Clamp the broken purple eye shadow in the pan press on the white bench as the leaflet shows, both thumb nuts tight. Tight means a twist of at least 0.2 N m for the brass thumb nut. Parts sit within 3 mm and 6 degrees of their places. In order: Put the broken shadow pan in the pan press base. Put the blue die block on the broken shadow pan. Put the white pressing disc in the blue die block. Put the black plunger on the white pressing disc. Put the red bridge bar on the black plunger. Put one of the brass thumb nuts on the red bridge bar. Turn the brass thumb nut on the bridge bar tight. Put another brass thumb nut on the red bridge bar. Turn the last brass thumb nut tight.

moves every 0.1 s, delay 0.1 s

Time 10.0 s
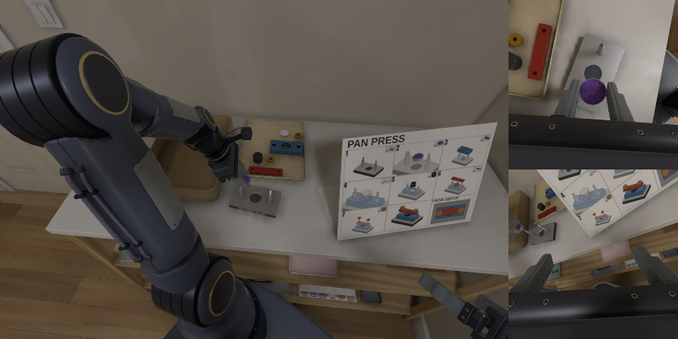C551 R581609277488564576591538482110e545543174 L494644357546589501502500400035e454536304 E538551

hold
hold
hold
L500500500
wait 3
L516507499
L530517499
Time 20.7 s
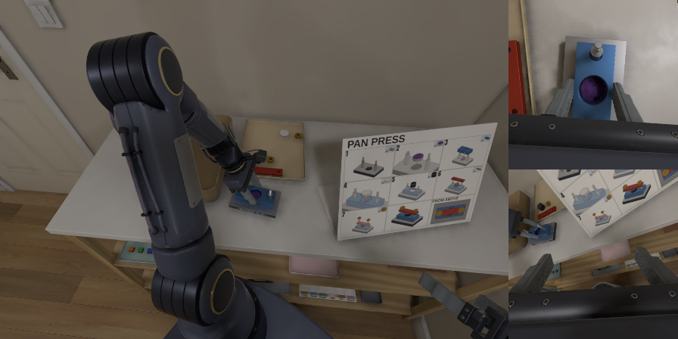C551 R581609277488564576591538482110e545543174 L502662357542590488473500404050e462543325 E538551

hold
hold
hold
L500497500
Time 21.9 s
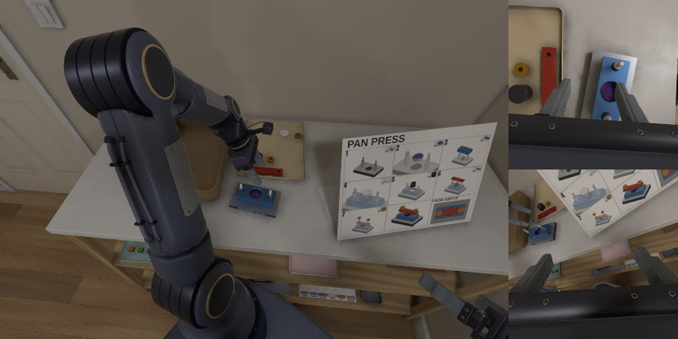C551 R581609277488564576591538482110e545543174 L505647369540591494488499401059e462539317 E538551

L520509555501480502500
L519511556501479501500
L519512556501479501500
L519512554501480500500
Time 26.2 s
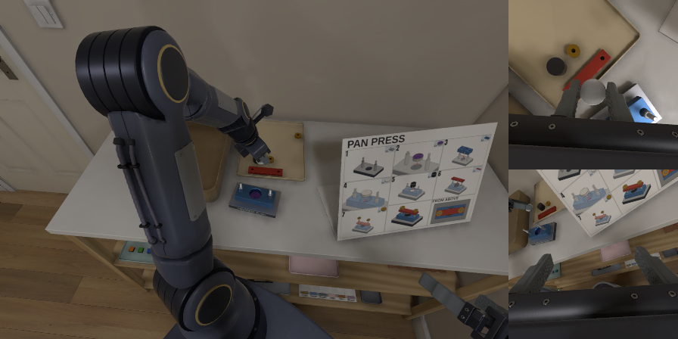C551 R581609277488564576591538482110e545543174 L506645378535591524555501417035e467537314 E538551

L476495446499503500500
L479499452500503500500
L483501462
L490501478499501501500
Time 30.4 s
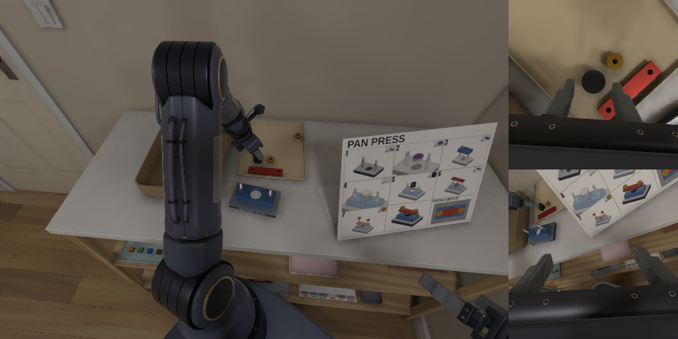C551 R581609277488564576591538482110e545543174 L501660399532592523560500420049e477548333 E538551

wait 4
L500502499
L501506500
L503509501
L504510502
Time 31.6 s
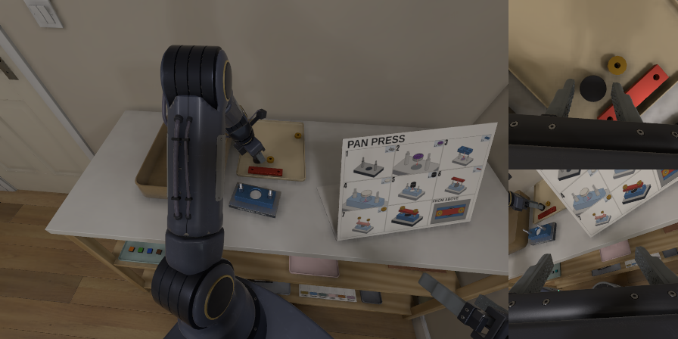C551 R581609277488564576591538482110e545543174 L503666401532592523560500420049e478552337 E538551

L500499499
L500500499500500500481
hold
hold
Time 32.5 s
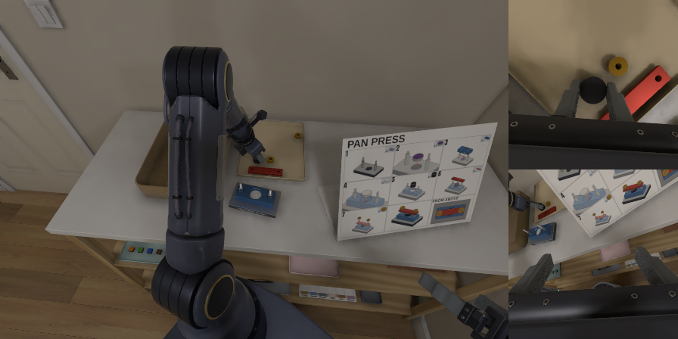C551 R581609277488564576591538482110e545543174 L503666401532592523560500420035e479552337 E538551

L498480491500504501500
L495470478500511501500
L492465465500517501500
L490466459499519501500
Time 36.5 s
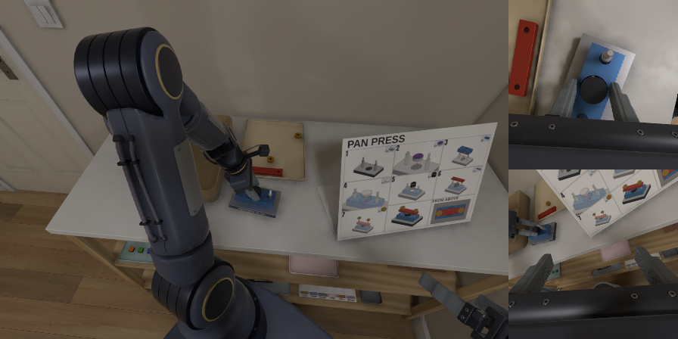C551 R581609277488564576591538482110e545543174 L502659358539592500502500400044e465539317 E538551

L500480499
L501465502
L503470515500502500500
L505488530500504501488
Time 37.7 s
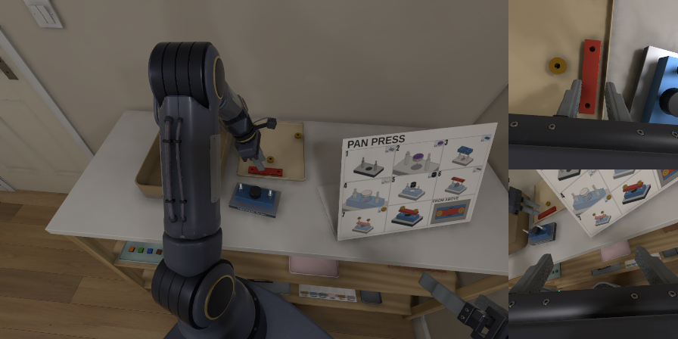C551 R581609277488564576591538482110e545543173 L507660386537593496490500401032e476549334 E538551

L500499500
hold
L501500499
L503506499
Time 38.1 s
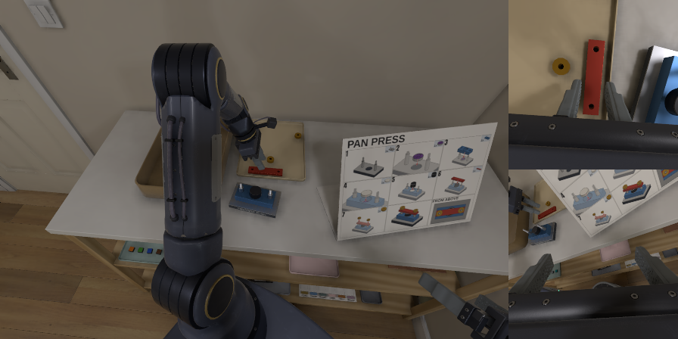C551 R581609277488564576591538482110e545543174 L507660387537593496490500401032e476550335 E538551

L505512499
L505514499
L505513499
L503507500
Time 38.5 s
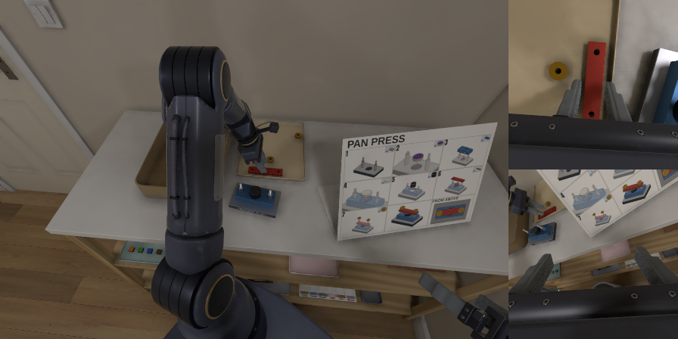C551 R581609277488564576591538482110e545543174 L509665387537593496490500401032e478552337 E538551

hold
hold
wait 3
L500499498
hold
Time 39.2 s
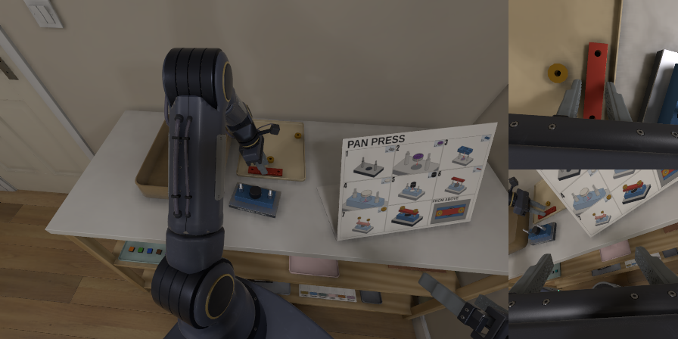C551 R581609277488564576591538482110e545543174 L509666387537593496490500401032e478553338 E538551

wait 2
L500500500
L500502500
L501504499
L502505499
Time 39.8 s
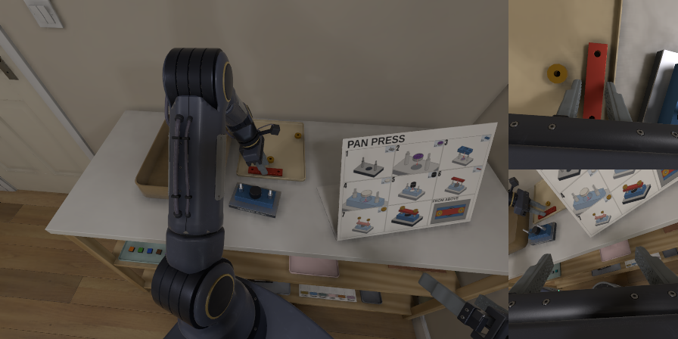C551 R581609277488564576591538482110e545543174 L510667387537593496490500401032e478553338 E538551

L502505499
L502504499
hold
hold
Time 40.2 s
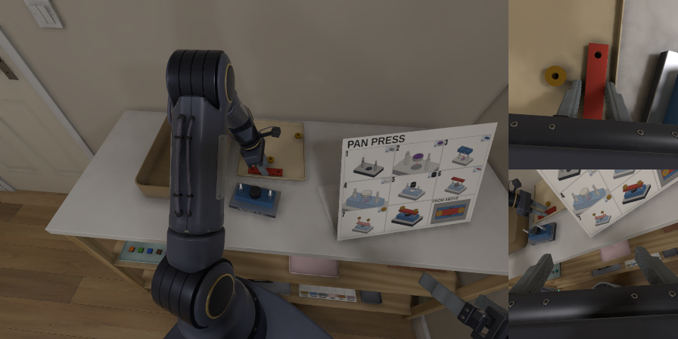C551 R581609277488564576591538482110e545543174 L510669387537593496490500401032e479555340 E538551

L500499499500500500487
hold
hold
hold
hold
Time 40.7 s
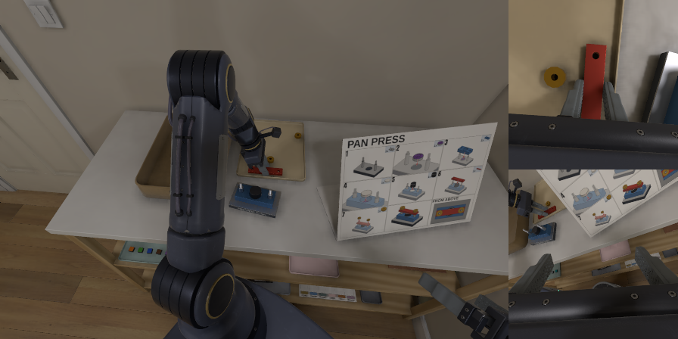C551 R581609277488564576591538482110e545543174 L511669387537593496490500401026e479555340 E538551

hold
L499498499
L499493499
L499486497
L497475487500502500500
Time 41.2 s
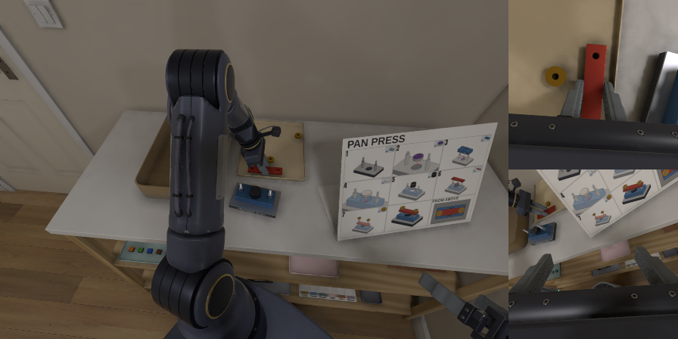C551 R581609277488564576591538482110e545543174 L510668387537593496490500401026e479554339 E538551

L493465476500505500500
L490464466500506500500
L489468461500506500500
L488473458499506500500
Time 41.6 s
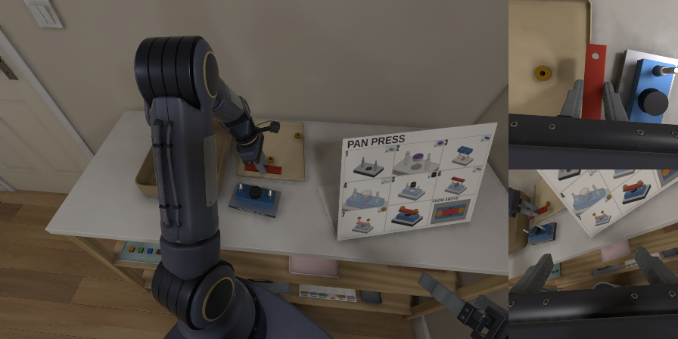C551 R580609277488564576591538482110e545543174 L508655377537593494483500401026e474545329 E538551

L487479457499506500500
L488488460499506500500
L490496467500505500500
L495500482
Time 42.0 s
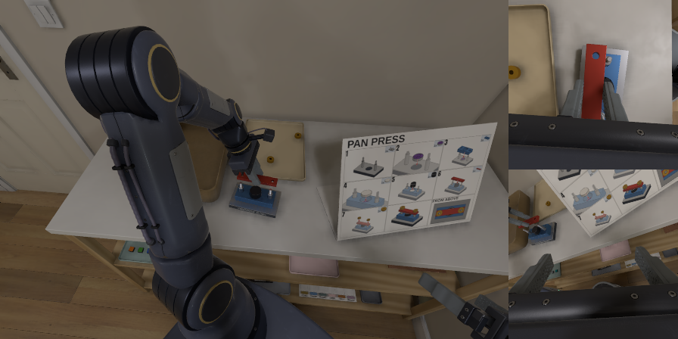C551 R581609277488564576591538482110e545543174 L503647360536593491476500403026e465538315 E538551

L498500493
hold
hold
hold
L500501499
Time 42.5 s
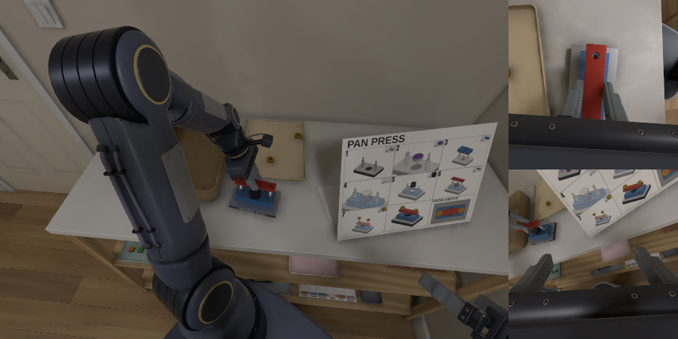C551 R581609277488564576591538482110e545543174 L502648357536593490474500403026e463537312 E538551

L500502499500501500500
L500504499
L500506499
L500508499
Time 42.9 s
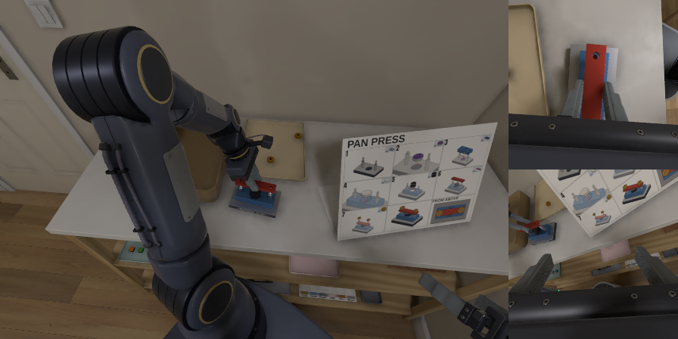C551 R581609277488564576591538482110e545543174 L502649357536593490473500404026e463537313 E538551

L500510499
L499510499
L499510499
L499506499
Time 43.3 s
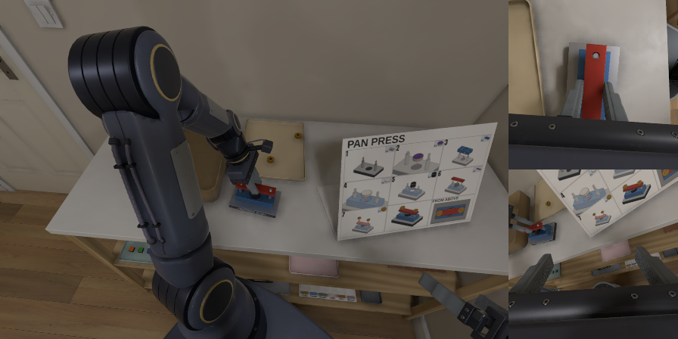C551 R581609277488564576591538482110e545543174 L502653357536593490473500404026e465538316 E538551

hold
hold
L500500500500500500510
hold
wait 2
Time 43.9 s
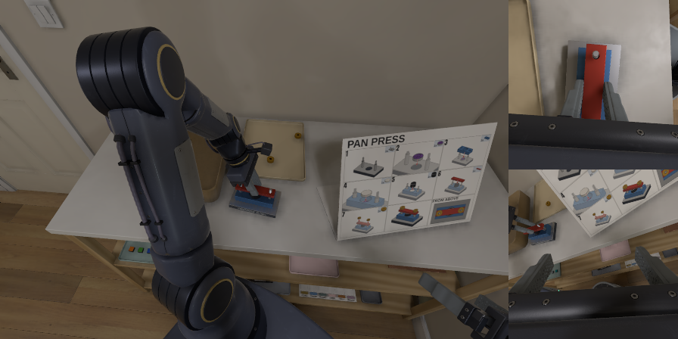C551 R581609277488564576591538482110e545543174 L502655357536593490473500404026e466539317 E538551

hold
L500499499
L500492499
L500481499
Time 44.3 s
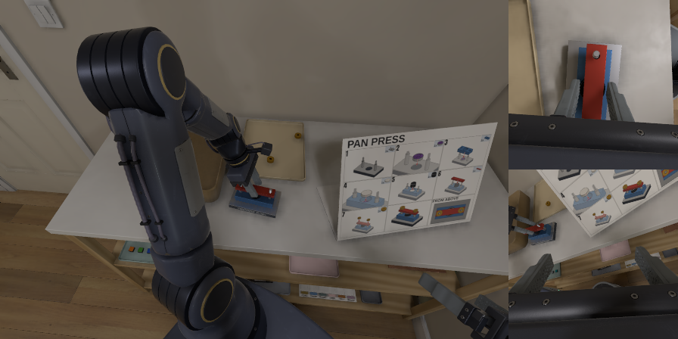C551 R581609277488564576591538482110e545543174 L502655357536593490473500404036e466539317 E538551

L503478509499496503500
L507485524498488508500
L512496538497482511504
L513507544497479512500
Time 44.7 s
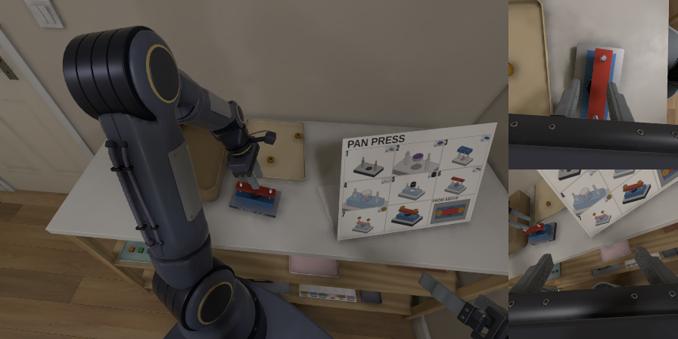C551 R581609277488564576591538482110e545543174 L503648362532594491481497402036e466537314 E538551

L514515546498478513500
L513518544499478513500
L513519543500479512500e543524528
L513519543501478511500
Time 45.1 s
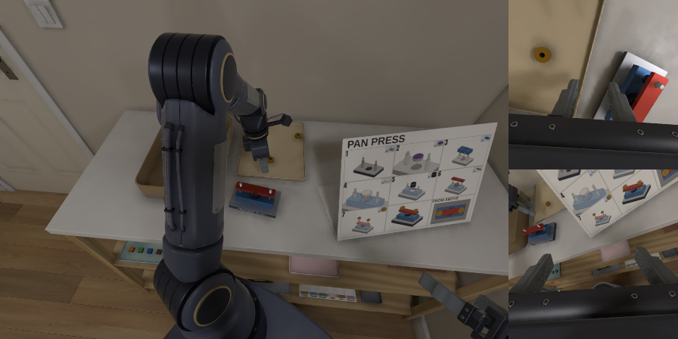C551 R581609277488564576591538482110e545543174 L509653380516599495512493401040e483544325 E538551

L511517540502480510500
L510513534502483509500
L507508523502489506500
L503504510502495503500
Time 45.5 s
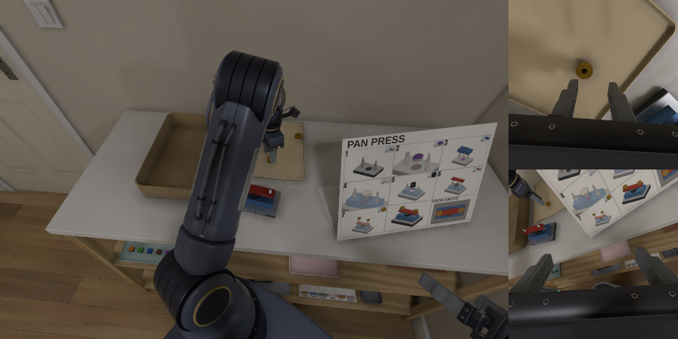C551 R580610277488564576591538482110e545543174 L513660396502600498540498408040e499555335 E538551

hold
L499499499
hold
L500504499500498499500
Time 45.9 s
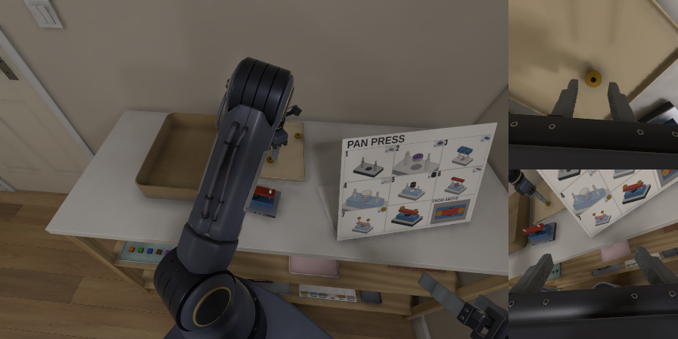C551 R580610277488564576591538482110e545543174 L514661399500600500544500410040e502558336 E538551

L499513499500495499500
L499519499500494500500
L499519499
L499514499500499500481
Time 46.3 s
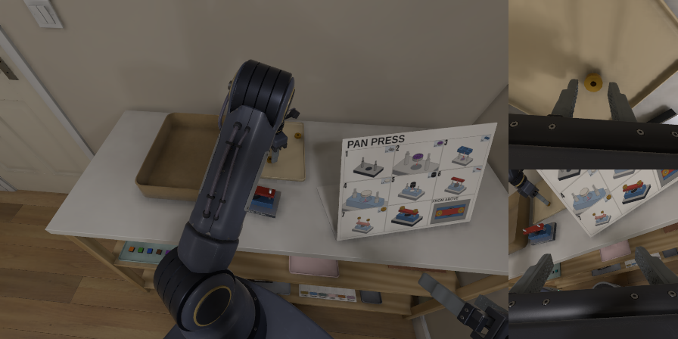C551 R580610277488564576591538482110e545543174 L514666399500600500549500413040e503560338 E538551

hold
hold
hold
L500499500
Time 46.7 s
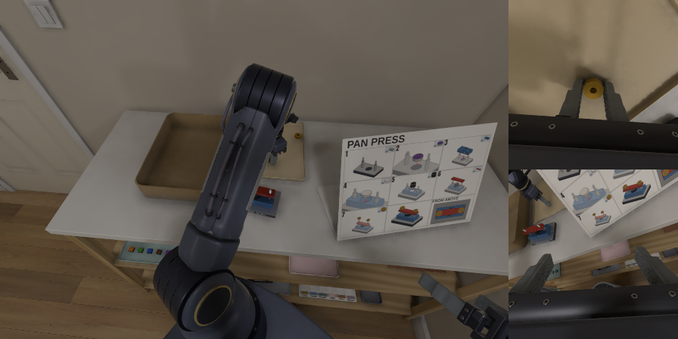C551 R580610277488564576591538482110e545543174 L514670399500600499550500413026e504562339 E538551

hold
L500496499500500500494
L500491499
L495481492501495500500
L487472481500485500500
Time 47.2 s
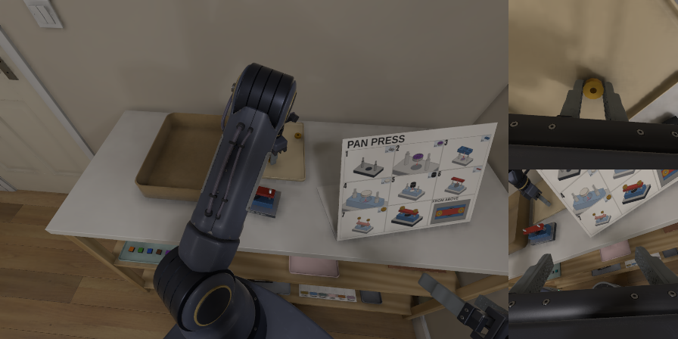C551 R580610277488564576591538482110e545543173 L514668399500600500550500413026e504561338 E538551

L480468469500477500500
L477470463500474500500
L475474459500473500500
L474478458499473500500
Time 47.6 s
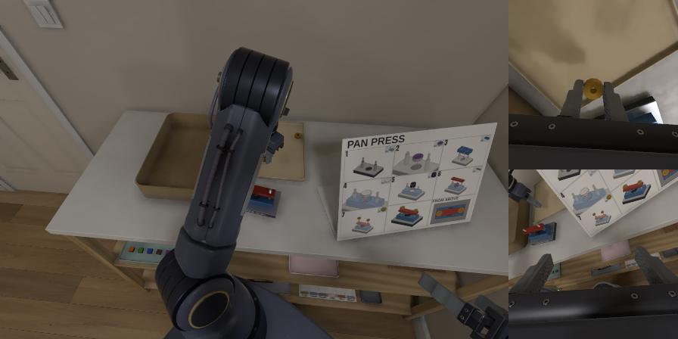C551 R580610277488564576591538482110e545543174 L507656388500600501572500430026e499549327 E538551

L472482456499472500500
L471486456499473501500e496481462
L473491458499475501500e509488463
L478497464499479501500e517494471
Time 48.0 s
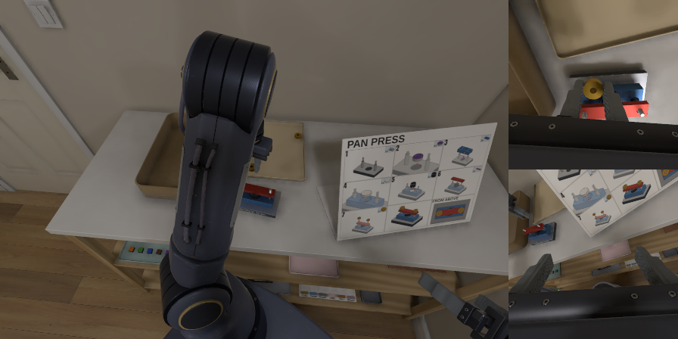C551 R581610277488564576591538482110e545543174 L496649371501600500593500463026e494538312 E538551

L485500476500485500500e514498482
L492500488
hold
hold
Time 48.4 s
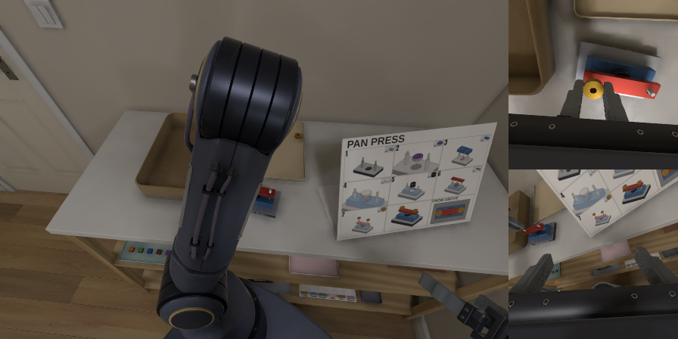C551 R581610277488564576591538482110e545543174 L490648360501600500599499485026e498537303 E538551

hold
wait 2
L499500500
hold
hold
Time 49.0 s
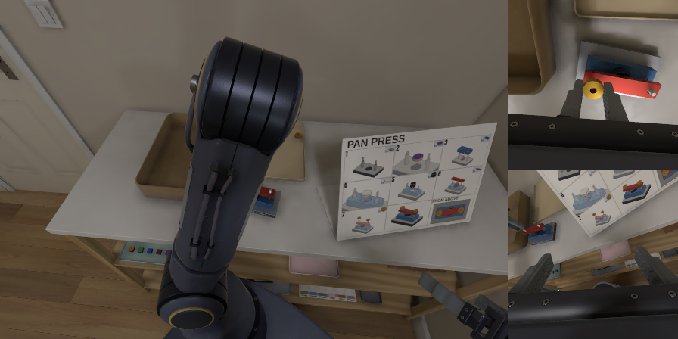C551 R581610277488564576591538482110e545543174 L490648360500600500599500484026e498537303 E538551

hold
L500501500
L500504499499499501500e511505502
L500506499e514506503
L500506499500500500500e512505503
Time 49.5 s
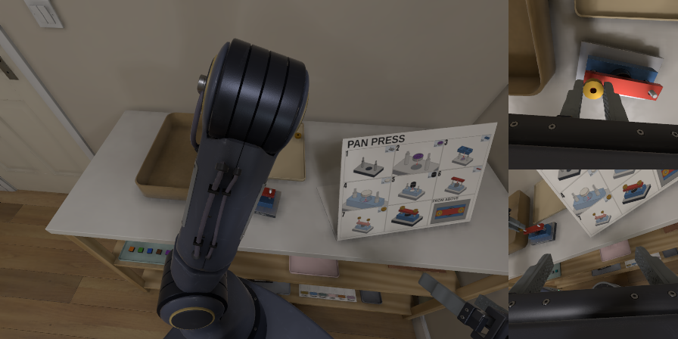C551 R581609277488564576591538482110e545543174 L490649360500600499599500485026e500537304 E538551

L499505500e509504503
L499504500e508504503
L500502500
hold
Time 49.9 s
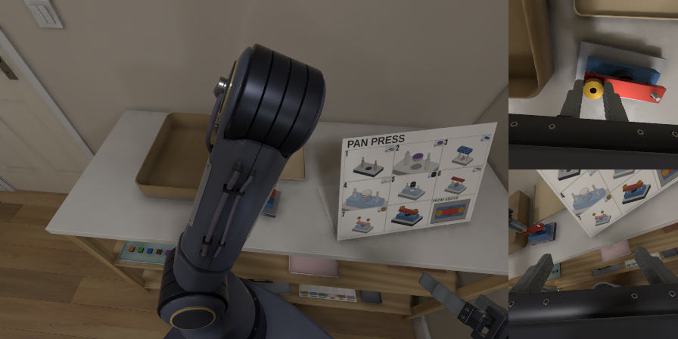C551 R581609277488564576591538482110e545543174 L489651360500600500599500485026e504539305 E538551

hold
L500502500500523500500
L500502500500546500500
L500502500500558500500
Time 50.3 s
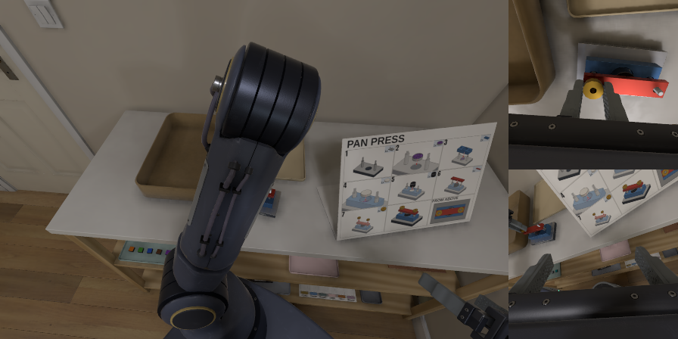C551 R580610277488564576591538482110e545543174 L489651361500600499594500465026e503539306 E538551

L500501500500557499500
L500501500500559499500
L500501500500559499500
L500501500500558499500
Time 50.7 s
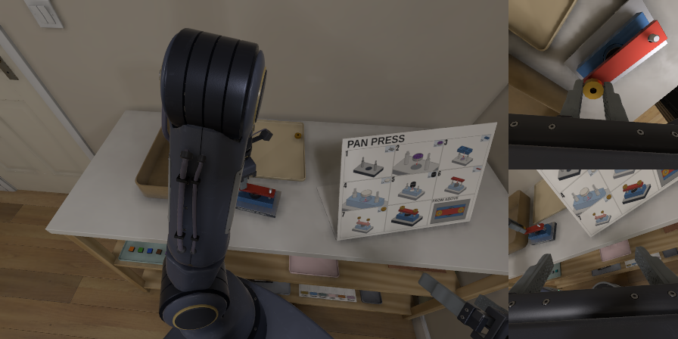C551 R581609277488564576591538482110e545543174 L489651360499600500538500408026e490536307 E538551

L500501500500559499500
L500501500500558500500
L500501500500558500500
L500501500499558500500
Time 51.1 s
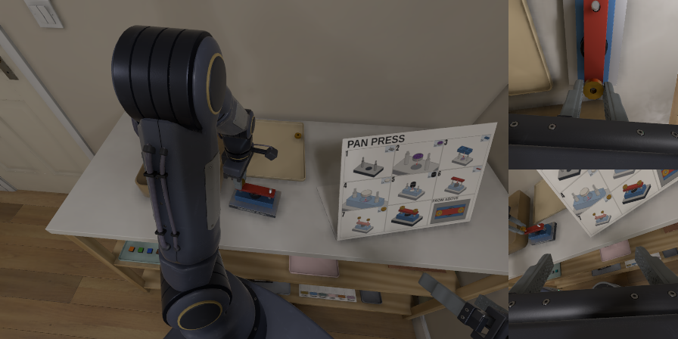C551 R581609277488564576591538482110e545543174 L489651361499600500459500409026e479535309 E538551

L500501499499559500500
L500501499500559499500
L500501499500558499500
L500501499500557500500
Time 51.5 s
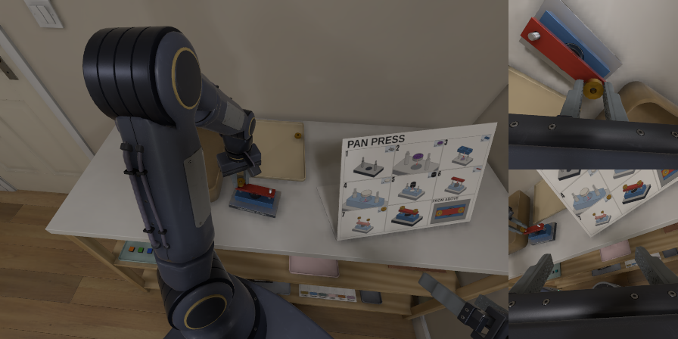C551 R581609277488564576591538482110e545543174 L490651361500600500405500469026e472535310 E538551

L500501499500559500500
L500501499499559500500
L499501499499557500500
L499501499500559500500
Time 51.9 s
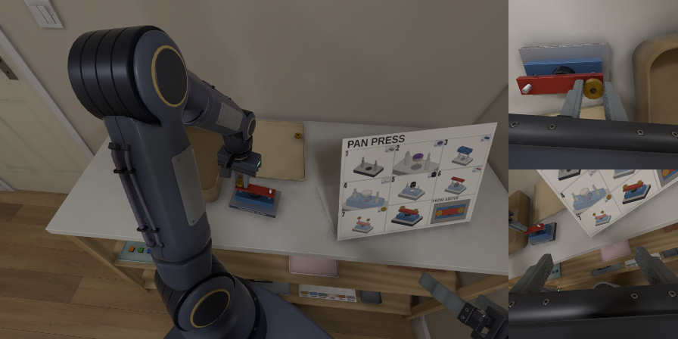C551 R581609277488564576591538482110e545543174 L490651361500600500413500549026e468536312 E538551

L499500499500558500500
L499500499500559500500
L499500500500558500500
L499500500500557500500
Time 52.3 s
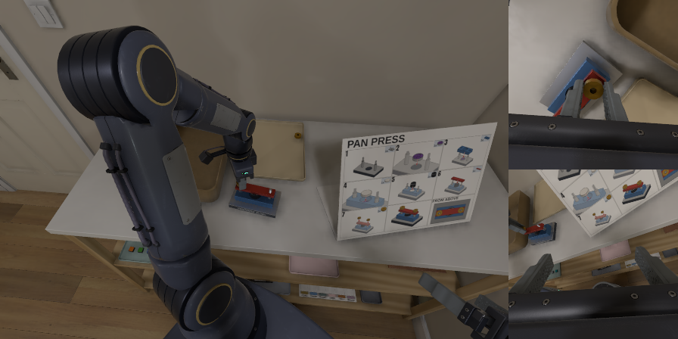C551 R581609277488564576591538482110e545543174 L490651360500600500478500598026e464537312 E538551

L499500500500557500500
L499500500500558500500
L499500500500557500500
L499500500500557500500
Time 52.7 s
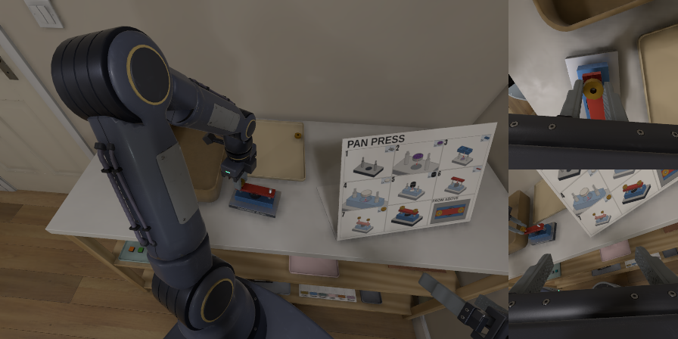C551 R581609277488564576591538482110e545543174 L490652360500600500556500583026e462537313 E538551

L499500500500558500500
L499500500500557500500
L499500500500556500500
L499500500500547500500
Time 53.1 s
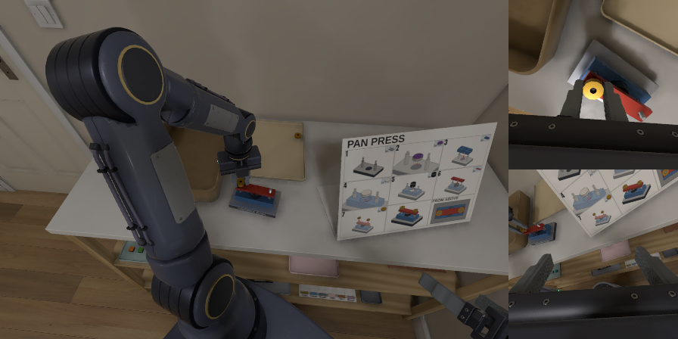C551 R581609277488564576591538482110e545543174 L490652360500600500599500515026e460538313 E538551

L500500500500539500500
L500500500500534500500
L500500500500526500500
hold
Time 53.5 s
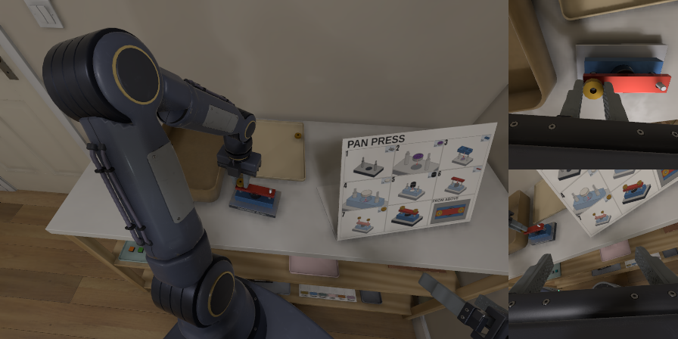C551 R581609277488564576591538482110e545543174 L490652360500600500592500461026e459538314 E538551

hold
L500500500500500500500
hold
hold
L500500500500500500510
L500500500500500500508
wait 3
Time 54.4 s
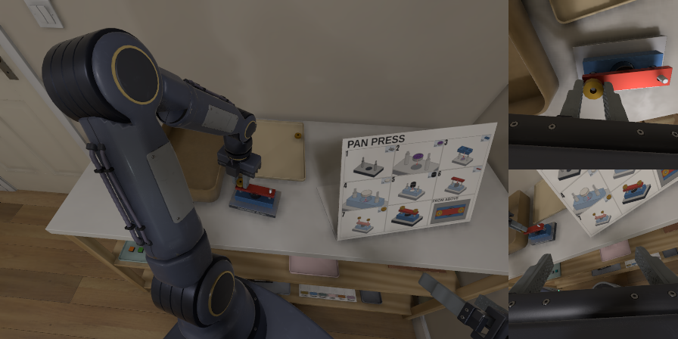C551 R581609277488564576591538482110e545543174 L490652360500600500589500455029e459538314 E538551

hold
L500499499500488500500
L500499499500466500500
L499500500500449500500
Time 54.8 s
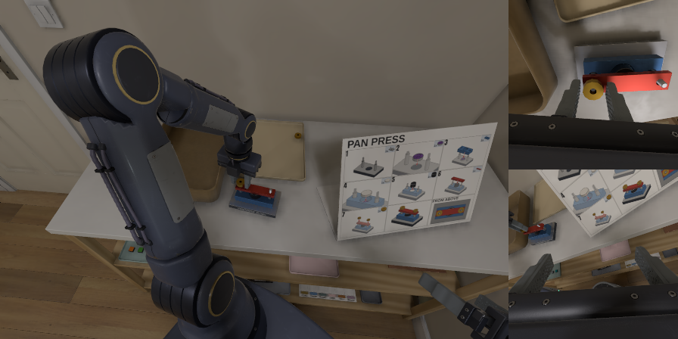C551 R581609277488564576591538482110e545543174 L490652360500600500594500466034e459538314 E538551

L500500500500443500500
L500500499500443500500
L500499499500443500500
L500499499500443500500
